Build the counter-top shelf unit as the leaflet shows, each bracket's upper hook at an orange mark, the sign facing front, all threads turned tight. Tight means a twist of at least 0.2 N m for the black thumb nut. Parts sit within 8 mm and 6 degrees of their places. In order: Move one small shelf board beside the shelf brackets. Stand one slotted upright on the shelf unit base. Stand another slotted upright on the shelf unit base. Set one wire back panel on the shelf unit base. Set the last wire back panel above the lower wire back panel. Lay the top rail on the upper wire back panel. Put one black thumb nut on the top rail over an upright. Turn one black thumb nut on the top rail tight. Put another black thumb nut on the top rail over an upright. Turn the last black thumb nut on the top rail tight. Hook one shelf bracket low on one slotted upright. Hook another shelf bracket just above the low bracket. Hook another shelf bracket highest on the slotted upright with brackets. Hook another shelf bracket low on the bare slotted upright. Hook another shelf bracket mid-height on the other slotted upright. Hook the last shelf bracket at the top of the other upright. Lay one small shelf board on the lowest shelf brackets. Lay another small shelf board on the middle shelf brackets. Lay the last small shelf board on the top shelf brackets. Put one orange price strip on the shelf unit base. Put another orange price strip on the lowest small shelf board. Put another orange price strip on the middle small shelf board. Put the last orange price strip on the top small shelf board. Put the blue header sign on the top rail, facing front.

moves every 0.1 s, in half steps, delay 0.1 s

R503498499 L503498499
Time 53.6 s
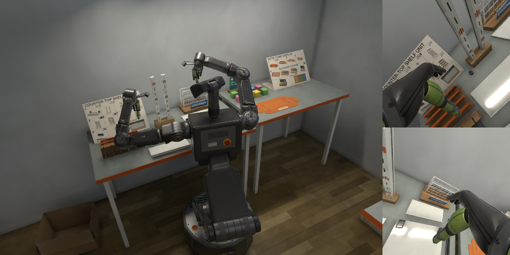C532 R496671680500600500483500599096t515488623i521606624m504606625r487607622l472604602e572653645 L395705636500600499517499401096t515512623i521394624m504394625r487393622l472396602e387704556

R503494499 L503494499
R501484498e498486499 L503484499e500488500
R502472497e500472500 L501470498e501478503
R504460498e500460500 L503458499e501466503
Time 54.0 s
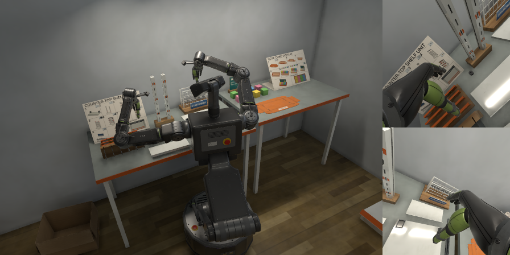C532 R496668680500600500483500599096t515488623i521606624m504606625r487607622l472604602e571650645 L395702636501600499517499401096t515512623i521394624m504394625r487393622l472396602e387700555

R503452499e497456498 L503450499e499452497
R503444499e493454495 L503444499e498438492
R501452498e496458499 L503452499e499452497
R502456497e497458501 L503454499e500460500
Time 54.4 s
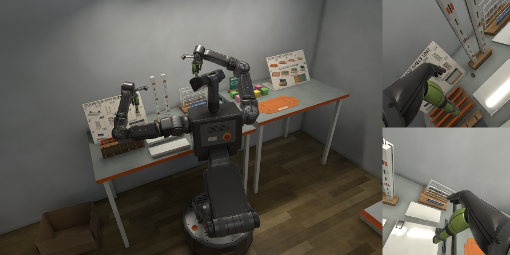C532 R496656680500600500483500599096t515488623i521606624m504606625r487607622l472604602e571640645 L395691636501600499517499401096t515512623i521394624m504394625r487393622l472396602e386689554

R503458499e498458499 L503456499e501462503
R503460499e500460500 L503458499e501466503
R503458499e497460501 L503456499e499462502
R504456498e497458501 L503454499e500460500
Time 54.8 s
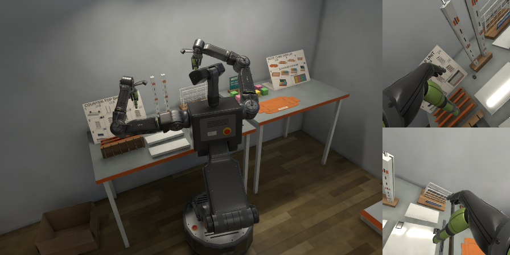C532 R496648680500600500483500599096t515488623i521606624m504606625r487607622l472604602e571631645 L395683636501600499517499401096t515512623i521394624m504394625r487393622l472396602e387680554

R504456498e498458499 L501456498e501464503
R502458497e498458499 L503458499e499464502
R501458498e497460501 L503458499e500462500
R501458498e497458501 L503456499e500462500
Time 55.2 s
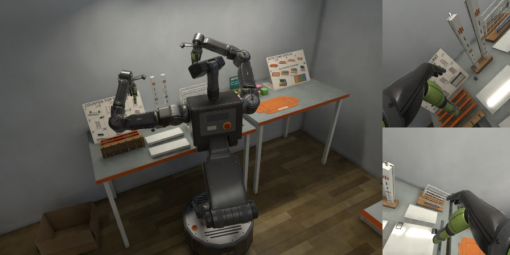C532 R496638680500600500483500599096t515488623i521606624m504606625r487607622l472604602e571622645 L395673636501600499517499401096t515512623i521394624m504394625r487393622l472396602e387671554

R504460498e499458502 L503458499e499468504
R504466498e502462504 L503464499e500480510
R504478498e501474503 L502476497e502492508
Le501498503
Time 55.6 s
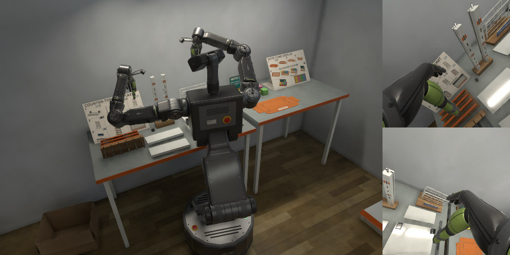C532 R496633680500600500483500599096t515488623i521606624m504606625r487607622l472604602e572614645 L395667636501600499517499401096t515512623i521394624m504394625r487393622l472396602e387666556

hold
hold
R502494497
L503496499
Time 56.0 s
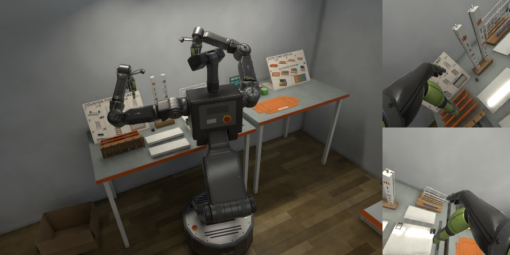C532 R496633680500600500483500599096t515488623i521606624m504606625r487607622l472604602e572614645 L395667636501600499517499401096t515512623i521394624m504394625r487393622l472396602e387665556

L511500502t500492501i500507501m500508500r500508500l500506503
L529512510503498502500t500489501i500512501m500512500r500512500l500509505
L551526521506498502500t500488501i500514501m500512500r500512500
L571538531508496503500t500488500i500512500m500512500r500512500l501506503
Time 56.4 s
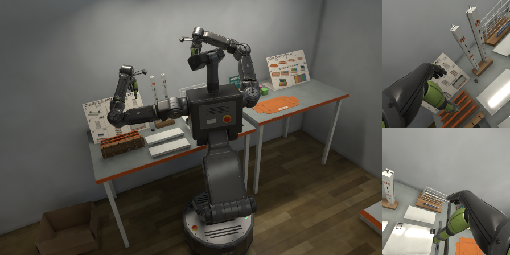C532 R496633680500600500483500599096t515488623i521606624m504606625r487607622l472604602e572614645 L400670639500600501518501402081t515502624i521406626m504405625r487404622l472403606e387666556

L582546537508494503500t500488500i500511500m500512500r500512500l501508503e498502513
L588550538511494502500t500487500i500511500m500512500r500512500l501510502e503534548
L591550543512496501500t500487500i500511500m500512500r500512500l500511501e507560571
L591552543511496502500t500489500i500512500m500512500r500512500l500512500e517564585
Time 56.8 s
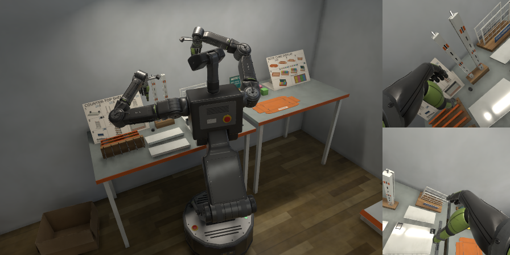C532 R496633680500600500483500599096t515488623i521606624m504606625r487607622l472604602e572614645 L418681647498600508521508403053t515487624i521420626m504419625r488418622l473415609e387671564

L591552543509494504500t500490500i500512500m500512500r500512500l500512500e524564589
L591552541509494504500t500491500i500508500m500511500r500511500l500513500e534564589
L589554540512494503500t500492500i500506500m500505500r500505500l500505500
L589556540512496503500t500497500m500504500r500504500l500505500
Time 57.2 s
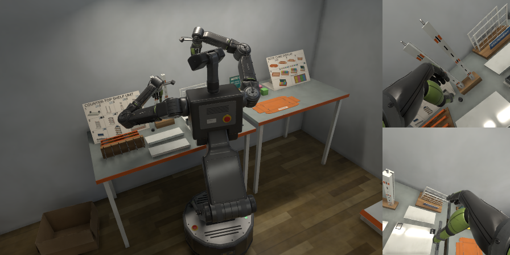C532 R496633680500600500483500599096t515488623i521606624m504606625r487607622l472604602e571614645 L438693657494599515525516405029t515476625i521431626m504432625r488432622l473429609e394686584

L587556540509496504500i500501500m500501500
L584558541509494504500t500495499i500504499m500503499
L583560542512494503500t500498500i500502500m500501500
L583562542512494503500i500501500
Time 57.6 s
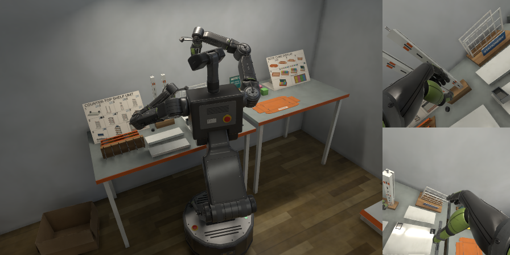C532 R496633680500600500483500599096t515488623i521606624m504606625r487607622l472604602e571614645 L456706667491597523529524407022t515472624i521435625m504434625r488433622l473431609e407698598

L581562544512494503500i500499500
L580562545512496503500i500499500
L580562546512496503500
L579562544511494505500
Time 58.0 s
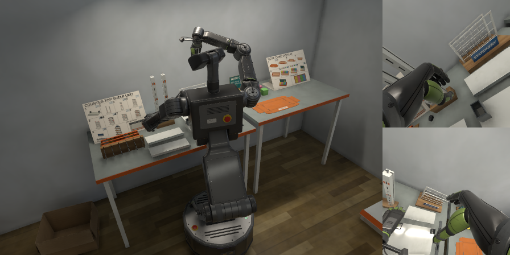C532 R496633680500600500483500599096t515488623i521606624m504606625r487607622l472604602e571614645 L473720677488595530531532411024t515473624i521434625m504434625r488433622l473431609e423709606

L580562543511494505500
L581562544512494503500
L579562544512494503500
L576562545512494503500e574508527
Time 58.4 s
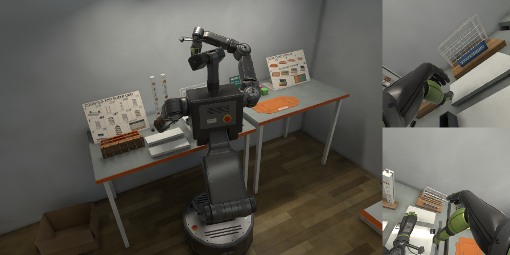C532 R496633680500600500483500599096t515488623i521606624m504606625r487607622l472604602e571614645 L491733687483591537534540415024t515473624i521434625m504434625r488433622l473431609e441715611

L569558540511496502500e570500526
L555544533509496501500e559502516
L537530520507498500500
L518512510
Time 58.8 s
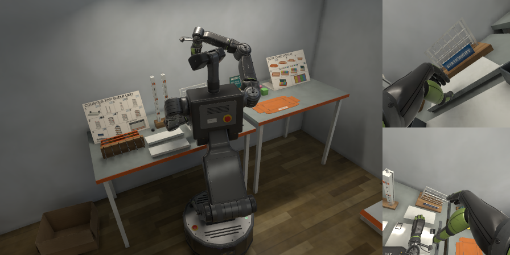C532 R497633680500600500483500599096t515488623i521606624m504606625r487607622l472604602e571614645 L504744695481588543536547419024t515473624i521434625m504434625r488433622l473431609e454716615

L503502502
hold
hold
hold
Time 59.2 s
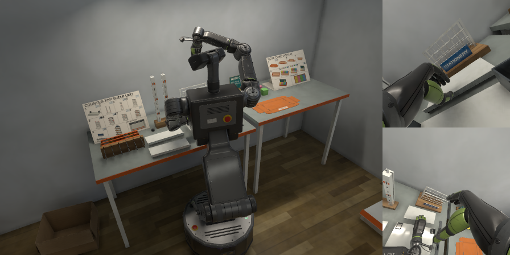C532 R497633680500600500483500599096t515488623i521606624m504606625r487607622l472604602e571614645 L504744695481588543536547419024t515473624i521434625m504434625r488433622l473431609e454716615

hold
hold
hold
L499496497
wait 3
L499500497
L499504497
L502508497
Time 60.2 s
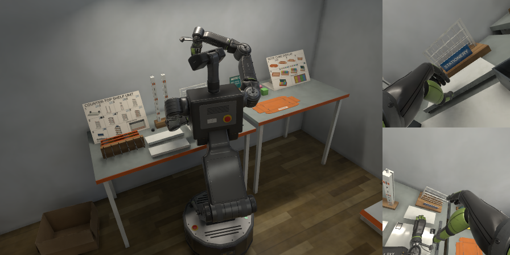C532 R497633680500600500483500599096t515488623i521606624m504606625r487607622l472604602e571614645 L503745695481588543536547419024t515473624i521434625m504434625r488433622l473431609e454716615

L503510495
L502510497
L501510498
L501510498
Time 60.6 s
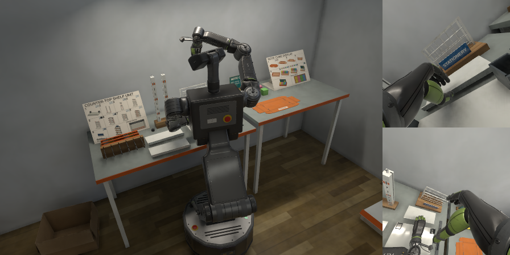C532 R497633680500600500483500599096t515488623i521606624m504606625r487607622l472604602e571614645 L504747694481588543536547419024t515473624i521434625m504434625r488433622l473431609e455717614

L502510497
L499508497
L499508497
L498510499
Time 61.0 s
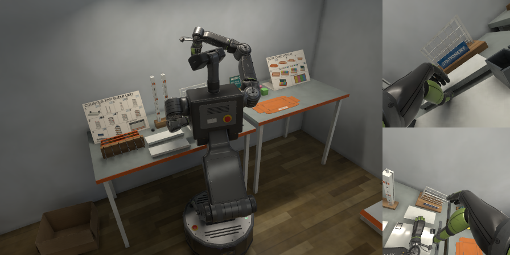C532 R497633680500600500483500599096t515488623i521606624m504606625r487607622l472604602e571614645 L504749694481588543536547419023t515472624i521434625m504434625r488433622l473431609e455718613

L498498499
L498496499t500503500
hold
hold
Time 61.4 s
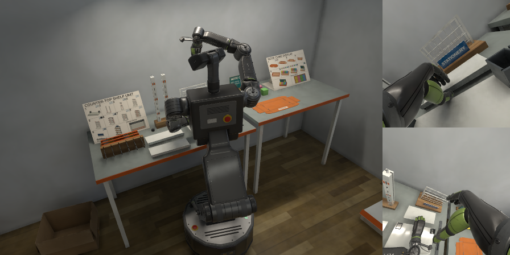C532 R497633680500600499483501599096t515488623i521606624m504606625r487607622l472604602e571614645 L504749694481588543536547419023t515472624i521434625m504434625r488433622l473431609e455718613

hold
hold
Lt500501501
L499500502
L495502507501502498500t500501501
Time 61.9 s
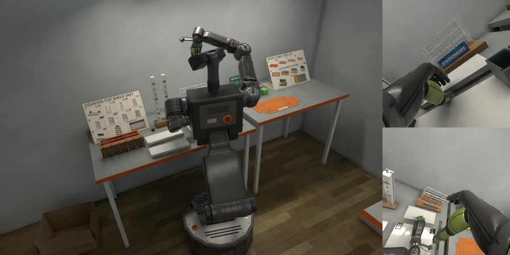C532 R497633680500600500483500599096t515488623i521606624m504606625r487607622l472604602e571614645 L504749694481588543536547419024t515473625i521434625m504434625r488433622l473431609e455718614

L493504507
L494506505
L498506503
L499506502t500500499
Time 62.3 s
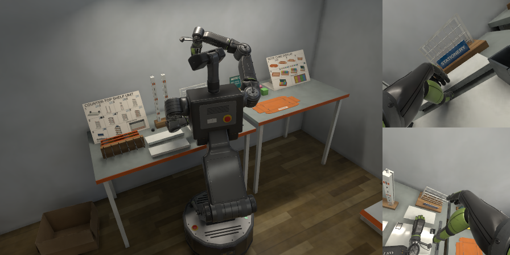C532 R496633680500600500483500599096t515488623i521606624m504606625r487607622l472604602e571614645 L503751696482588543536547419024t515473625i521434625m504434625r488433622l473431609e455718613

L500506500
Lt500500499
L501498498
hold
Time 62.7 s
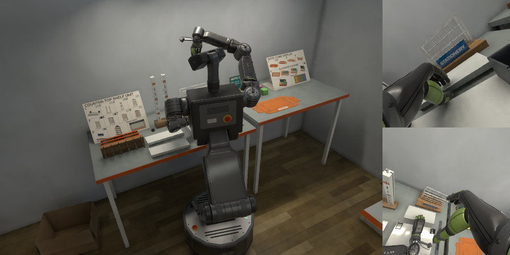C532 R497633680500600500483500599096t515488623i521606624m504606625r487607622l472604602e571614645 L503751696482588543536547419022t515471624i521434625m504434625r488433622l473431609e455718613

Lt500502501
Lt501502501
Lt501502501
L499498497t501502500
Lt500497500i500504500m500504500r500504500l500503500
Lt500495500i500505500m500505500r500505500l500505500
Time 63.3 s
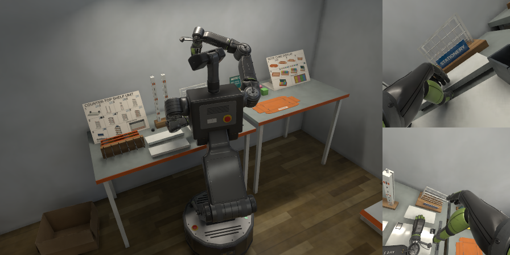C532 R497633680500600500483500599096t515488623i521606624m504606625r487607622l472604602e571614645 L503751696482588543536547419021t515471624i521436626m504436625r488435622l473433609e455718613

Li500505500m500505500r500505500l500505500
Lt500501500i500505500m500505500r500505500l500505500
Li500505500m500505500r500505500l500505500
Li500506500m500505500r500505500l500505500
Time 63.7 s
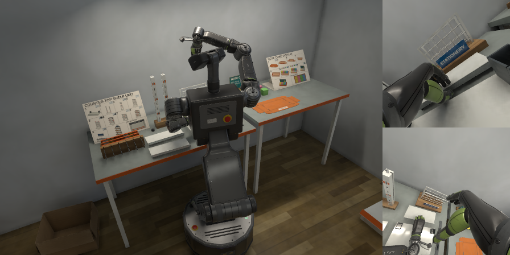C532 R497633680500600500483500599096t515488623i521606624m504606625r487607622l472604602e571614645 L503751696482588543536547419014t515471625i521442626m504442626r488442622l472439609e455718613

Li500506500m500506500r500505500l500505500
Li500506500m500506500r500505500l500505500
Lt500498500m500503500r500505500l500506500
Lt500491499i500504499m500501499
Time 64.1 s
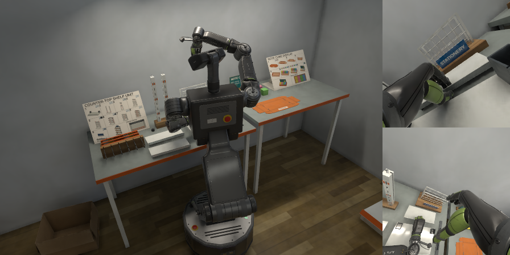C532 R497633680500600500483500599096t515488623i521606624m504606625r487607622l472604602e571614645 L503751696482588543536547419008t515471625i521448626m504448626r487448622l472446609e455718613

Lt500496500m500502500
Lt500497500m500501500r500503500l500503500
Lt501492498i500504499m500502499r500505500l500504500
Lt501490497i499505498m500502498
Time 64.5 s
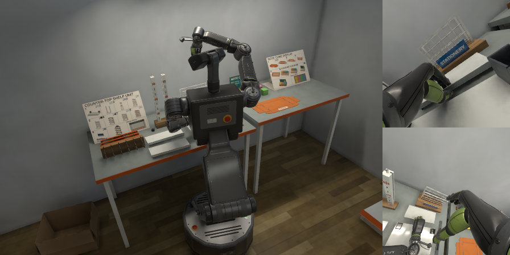C532 R497633680500600500483500599096t515488623i521606624m504606625r487607622l472604602e571614645 L503751696482588543536547419002t515467625i521450625m504449625r487450623l472450609e455718613

L499496497t501488497i499507498m500503499r501503498
L499486497t501488496m500503499r501505498
L501474498t501487496i500507497
L501464498t501485496i499509497m500504499r501503498
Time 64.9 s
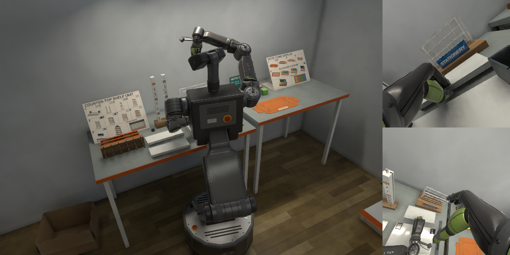C532 R496633680500600500483500599096t515488623i521606624m504606625r487607622l472604602e571614645 L503748696482588543535547419001t515467624i521450625m504450625r487451623l472451609e454717614

L501460498t501483495i499510496r501504498
L499462497i499511496
L501464498t501482494i499514495m501504498r500502499
L499460494t501481493i499515494r500502499
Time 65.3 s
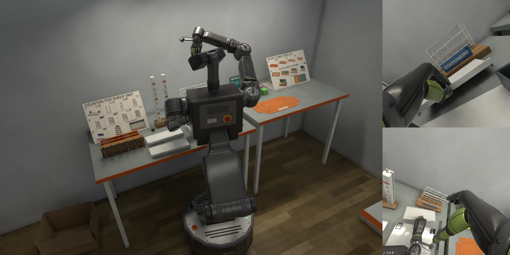C532 R497633680500600500483500599096t515488623i521606624m504606625r487607622l472604602e571614645 L503742696482589543536546419001t515466625i522449626m504451625r487452622l472451609e454716615

L495454489t501479493i498515494r500503499
L480444472e473490504
L468436451502500501500t502477491i496514494m500505497r501505498e455492495
L462444425e449500482
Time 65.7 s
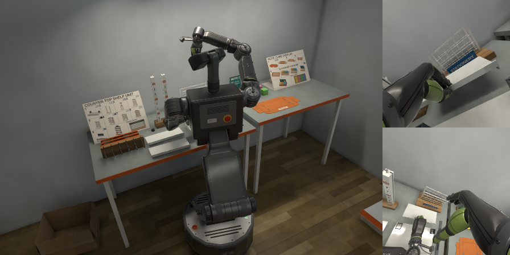C532 R497633680500600500483500599096t515488623i521606624m504606625r487607622l472604602e571614645 L498729689482588543535547419000t515467625i524451625m504452625r487451623l472451609e448714615

L464460407503502502500t502475490e448510469
L459476401e443512459
L448486403e436510451
L430494415501500503500e422504444
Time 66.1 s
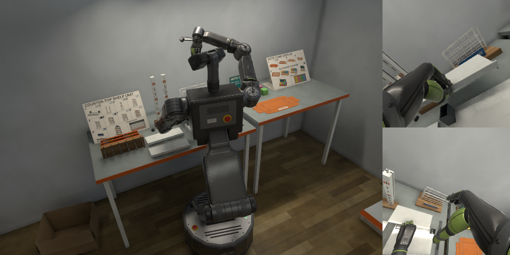C532 R496632680500600500483500599096t515488623i521606624m504606625r487607622l472604602e571614645 L488725669482588545534548419000t515467625i524452625m504452625r487452622l472451609e436716607

L415500429e410494436
L407502441502500501500e403480429
L406502450t502476491i495513494r502505497e402468423
L421502460502500501500e418464432
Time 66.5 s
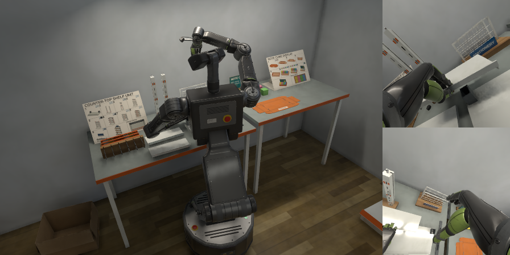C532 R496633680500600500483500599096t515488623i521606624m504606625r487607622l472604602e571614645 L467726657482587545534549420000t515467625i522452625m504452625r488452622l472451609e416713591

L443500470
L471498482t503475490i499513494r500503498
Lr500500499
L501496498
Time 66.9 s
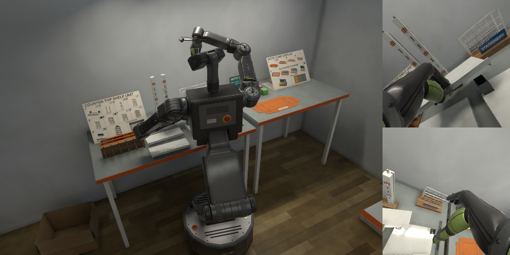C532 R496633680500600500483500599096t515488623i521606624m504606625r487607622l472604602e571614645 L462726654482587546534549420000t515466624i519450625m504452624r488453621l472451609e408708584

hold
Lt502477491i500516493
B499499505
B495496514
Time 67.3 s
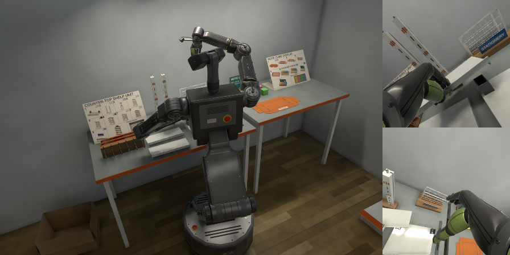C532 R495633680500600499482501598096t515488623i521606624m504606625r487607622l472604602e571614645 L461726653481587545534549420000t516465624i524451625m504452625r488451621l472451609e408708583

L504496498502502501500 B491492526
B488489537
B485486548
B482483557
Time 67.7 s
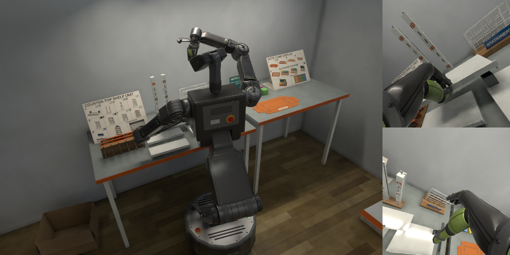C532 R487632671500600500470500595096t515488623i521606624m504606625r487607622l472604602e568614646 L456726641476587543543549424000t516466624i525452625m504451625r488450622l472451609e411708567

L501496498i495515493 B480481565
B478479570
B477477575
Li499515493m501505497 B476476578
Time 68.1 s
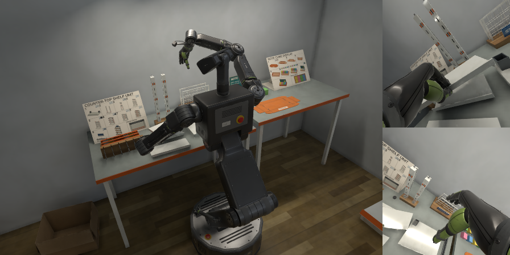C532 R477633656500600500453500588096t515488623i521606624m504606625r487607622l472604602e559614647 L452726620469587538556549434000t515465624i519450625m504452625r488452621l472451609e423708537

B476477579
B476477577
Li496516493r500502499 B477478574
B479479569
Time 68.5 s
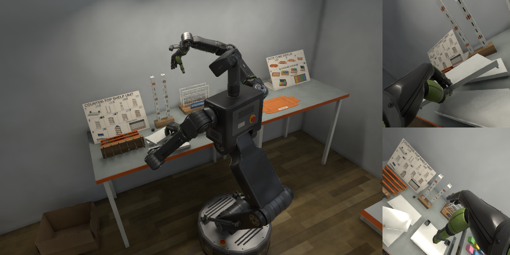C532 R467633633500600500432500573096t515488623i521606624m504606625r487607622l472604602e550614645 L452726592460587529572549451000t515465624i522451625m505451625r488450622l472451609e443708507

B481481562
B483484554
Li499514494 B486487545
B489490535
